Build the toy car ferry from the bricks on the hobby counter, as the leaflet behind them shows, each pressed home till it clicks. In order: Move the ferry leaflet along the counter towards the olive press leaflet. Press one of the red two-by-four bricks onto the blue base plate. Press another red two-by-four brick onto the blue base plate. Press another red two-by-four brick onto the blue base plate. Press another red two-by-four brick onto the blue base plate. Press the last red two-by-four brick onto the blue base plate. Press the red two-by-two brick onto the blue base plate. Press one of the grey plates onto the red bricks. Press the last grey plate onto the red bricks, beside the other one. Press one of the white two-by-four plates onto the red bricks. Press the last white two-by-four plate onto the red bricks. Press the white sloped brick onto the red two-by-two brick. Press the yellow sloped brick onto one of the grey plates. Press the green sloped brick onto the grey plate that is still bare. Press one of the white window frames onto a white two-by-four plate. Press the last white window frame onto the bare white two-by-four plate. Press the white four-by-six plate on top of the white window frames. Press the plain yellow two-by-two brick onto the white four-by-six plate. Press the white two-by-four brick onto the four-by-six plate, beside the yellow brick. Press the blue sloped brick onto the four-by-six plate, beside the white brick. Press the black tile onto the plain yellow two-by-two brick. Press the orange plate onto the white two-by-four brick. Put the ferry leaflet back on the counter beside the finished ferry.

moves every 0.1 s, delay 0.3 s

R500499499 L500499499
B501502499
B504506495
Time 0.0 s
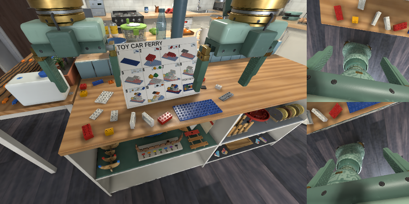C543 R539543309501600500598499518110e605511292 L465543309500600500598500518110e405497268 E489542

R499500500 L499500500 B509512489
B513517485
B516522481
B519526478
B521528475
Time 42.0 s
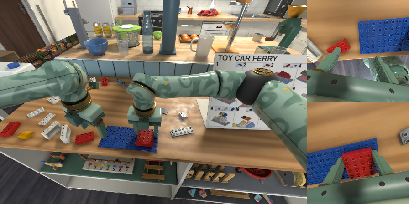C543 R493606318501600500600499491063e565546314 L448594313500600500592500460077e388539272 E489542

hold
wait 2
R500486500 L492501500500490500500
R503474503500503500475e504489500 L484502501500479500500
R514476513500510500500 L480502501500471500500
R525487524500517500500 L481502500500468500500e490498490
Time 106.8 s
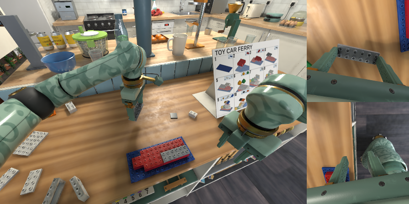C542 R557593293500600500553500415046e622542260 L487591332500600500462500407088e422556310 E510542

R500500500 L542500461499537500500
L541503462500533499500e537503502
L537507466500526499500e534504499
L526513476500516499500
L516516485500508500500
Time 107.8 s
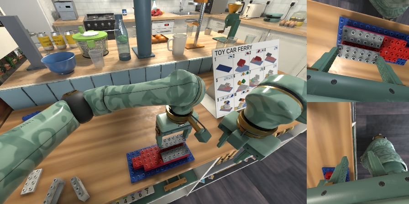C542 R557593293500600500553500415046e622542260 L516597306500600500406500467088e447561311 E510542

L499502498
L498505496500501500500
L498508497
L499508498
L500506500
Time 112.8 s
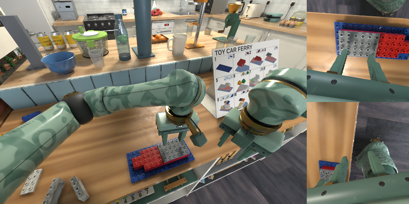C542 R557590293500600500566500425046e621539260 L516596304500600500401500483046e447561311 E510542

B487537554
B484545564
B483549570
B482551574
B482552574
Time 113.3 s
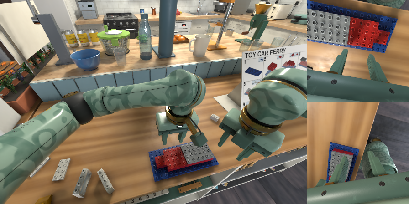C542 R557591293500600500566500425046e617539263 L516596304500600500402500483046e441561309 E510542

B482550571
L500499499 B484545565
B487538555
B490531543
B493521530
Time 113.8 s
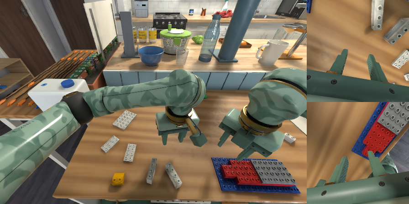C542 R557590293500600500566500425046e619539263 L516596304500600500401500483046e443561309 E510542

B497511515
hold
hold
hold
hold
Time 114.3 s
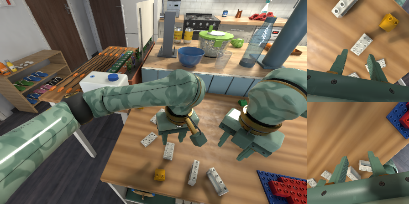C542 R557590293500600500566500425046e622539260 L516596305500600500401500483046e448561311 E510542

R500499499500499500500 L498501498500509500500
R500499500500497500500 L498502496500518500500e497501500
R500499500 L497503496500523500500e497502500
L497502496500524500500e498502500
L498503496500521500500e497501500
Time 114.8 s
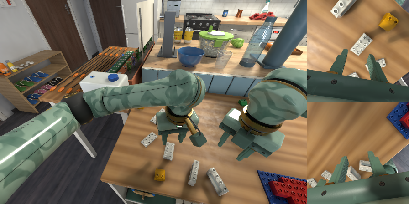C542 R557590293500600500567500426046e622539260 L516596304500600500400500492046e447562311 E510542

L498502497500516500500
L498501499500508500500
hold
hold
hold
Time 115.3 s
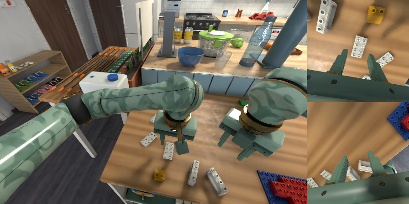C542 R557590293500600500568500427046e622539260 L515598302500600500404500528046e446563311 E510542

hold
hold
R499499499
R498499499 L499499499
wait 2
R500500500
hold
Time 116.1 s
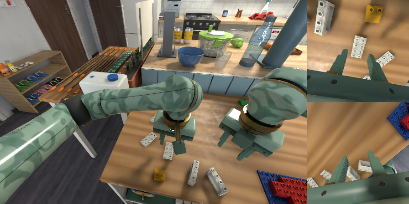C542 R557590293500600500568500427046e622539260 L514598302500600500404500528046e445563311 E510542

L499507499
L499518499
L499524499
L500521500
L500513500
L500505499
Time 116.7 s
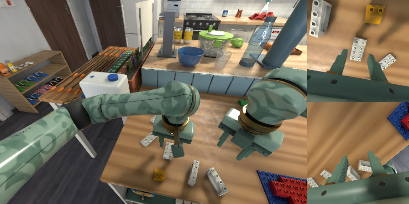C542 R557590293500600500568500427046e622539260 L514604302500600500404500528046e445568309 E510542

hold
hold
L500500500500500500460
L500500500500500500460
L500499499500500500472
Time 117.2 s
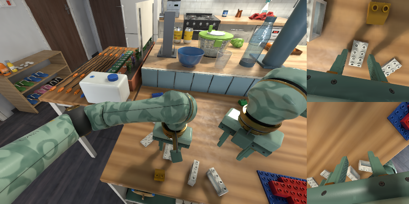C542 R557590293500600500568500427046e622539260 L514608302500600500404500528046e445571308 E510542

hold
hold
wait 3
L498483501
R497499500 L494467503e496472510
R483499505 L478462509e481470510
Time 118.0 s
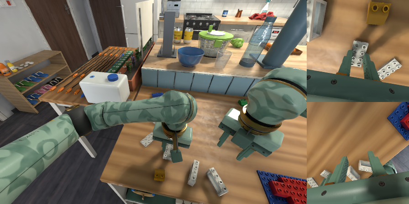C542 R557590293500600500568500427046e622539260 L514608302500600500404500528024e445571308 E510542

R466500511 L461468516
R450500517 L450476522e451474503
R442499519500499500500 L446482524e447478498
R439499520 L445485525e447486492
R439500520501499500500 L444488525e449488487
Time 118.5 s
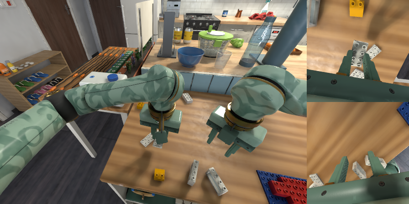C542 R544590298500600500568500427046e612539272 L500592309501600500404501528024e431557312 E510542

R438501520 L443489525e450487483
R438503520500499501500 L443490525
R444506519500499501500 L444490525
R451509517501499501500 L445490525
R466514511 L450491522e470490481
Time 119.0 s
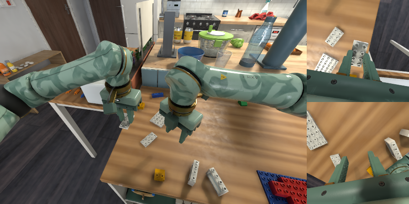C542 R512591309501600499569499428046e581539289 L471585323501600500404501528024e404551305 E510542

R480517506 L456492519
R492512503 L465493515
R498504501 L474495511
L486497506
L495499502
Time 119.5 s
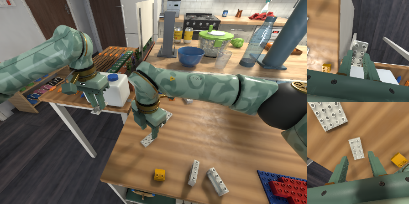C542 R495598314501600500570499429046e564542292 L446581334500600500404500528024e389548295 E510542

hold
hold
R500512500500499500500
R501524500e500518499
R501525500500499500500
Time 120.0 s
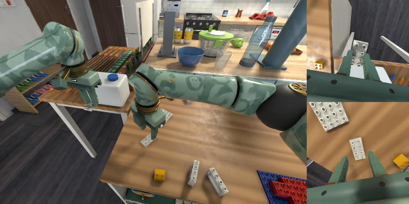C542 R495598314500600500570500429046e565543292 L442580336500600500404500528024e387547294 E510542

R501518500
R500509499
R500502499
hold
R500499500500500500460
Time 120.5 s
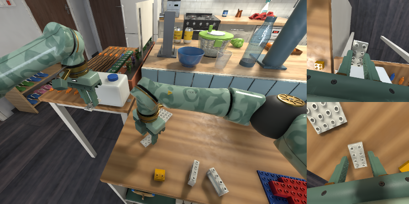C542 R496608314500600500571500430046e565549292 L442580336500600500404500528024e387548294 E510542

R500499500500500500460
R500499499500500500466
hold
hold
hold
R502483500
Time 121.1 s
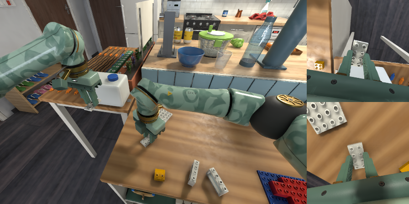C542 R496608314500600500571500430025e565549292 L442580336500600500404500528024e387548294 E510542

R505466502500501500500 L503500498500501500500
R514455505500503500500 L516503490500503500500
R523451509500505500500 L532508481500505500500
R530449512500506500500e523470495 L545512474500509500500
R533450512499506500500e521472494 L551514470500512500500
R534451513500507500500 L551514469499512500500
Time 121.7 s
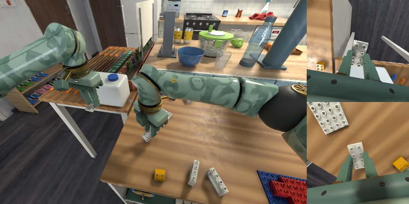C542 R500593316500600500569500428025e570538292 L446582333500600500405500531024e390548296 E510542

R534451514500507499500 L547512472499510499500
R535452514500507499500 L538510477500507499500
R534453513500506500500 L527508483500504499500
R531457511500505500500 L515503491
R527462510500504499500 L505500497500501500500
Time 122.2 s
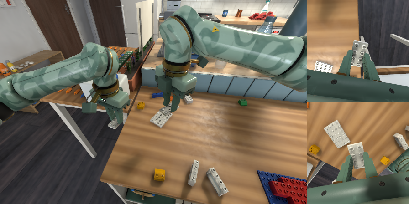C542 R517567324500600500560500420025e580522287 L471589318500600500412500548024e404552305 E510542

R521470509
R516477507500501500500
R509487503
L500500499
hold
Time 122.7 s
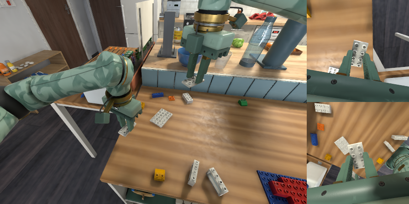C542 R532547330500600500554500416025e584509281 L477590315500600500414500550024e407553306 E510542

hold
hold
B501496493
B503489480
B505482466
B506475453
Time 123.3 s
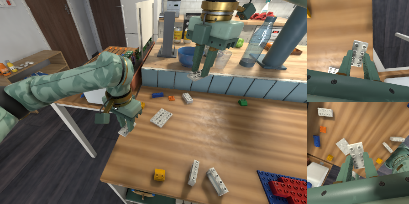C542 R534545330500600500553500415025e585509280 L477590315500600500414500550024e409553307 E510542

B507469441
B508464433
B509461428
B509460426
B509461427
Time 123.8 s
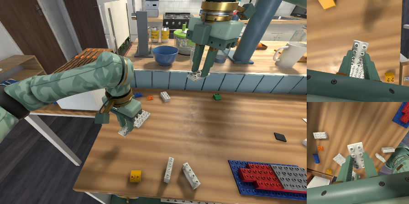C542 R534545330500600500553500415025e588509279 L477590315500600500414500550024e413553309 E510542

B509463431
B508467438
B506472449
L498499499 B505478461
B504486475
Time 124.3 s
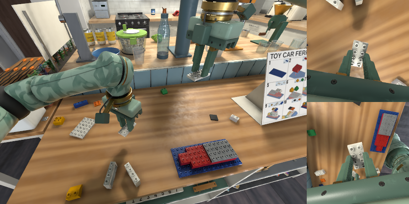C542 R533545330500600500553500415025e587509279 L477590315500600500414500550024e411553308 E510542

B502494489
R497499500500500499500
hold
hold
hold
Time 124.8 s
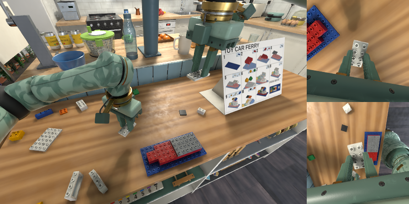C542 R533545330500600500553500415025e583509281 L477590315500600500414500550024e407553306 E510542

hold
hold
hold
hold
L512500492500505500500
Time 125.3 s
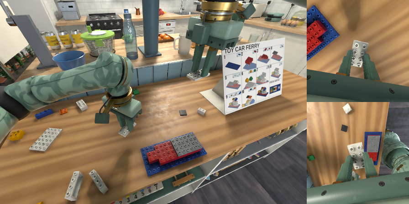C542 R533545330500600500553500415025e583509281 L477590315500600500414500550024e407553306 E510542

L526500485500512500500
L537500479500520500500
L542501476500525500500
L544502474500529500500
L544503474500530499500e548513506
